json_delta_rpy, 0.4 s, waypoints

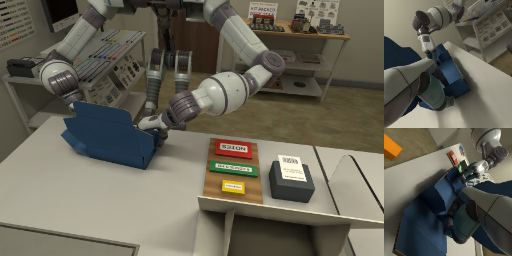R 698 -109 38, 45 0 -90, 3 100 2, 0, tips 24 46 133, 28 64 136, 9 55 78. L 672 115 49, 0 -9 -100, 8 99 -9, 15, tips 22 -35 153, 23 -86 155, 8 -55 89. Base. Camera 1353 363 681, -79 -11 -61, -16 99 3

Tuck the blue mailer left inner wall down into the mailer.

{"right": {"position": {"x": 0.5, "y": -0.6, "z": -0.3}, "rotation": {"roll": -0.2, "pitch": 0.0, "yaw": -0.2}, "thumb": {"thumb_x": 1.9, "thumb_y": 20.0, "thumb_z": -11.1}, "index": {"index_x": 4.3, "index_y": -20.0, "index_z": -14.2}, "middle": {"middle_x": 0.0, "middle_y": 0.0, "middle_z": -0.1}}, "left": {"position": {"x": 0.1, "y": 0.4, "z": -0.1}, "rotation": {"roll": -0.1, "pitch": 0.0, "yaw": 0.0}, "grip": 0.08, "thumb": {"thumb_x": 0.0, "thumb_y": -2.4, "thumb_z": -1.0}, "index": {"index_x": 0.9, "index_y": 6.2, "index_z": -1.0}, "middle": {"middle_x": 0.0, "middle_y": 0.0, "middle_z": 0.2}}, "base": {"forward": 0.0, "left": 0.1, "turn_left": 0.0}}
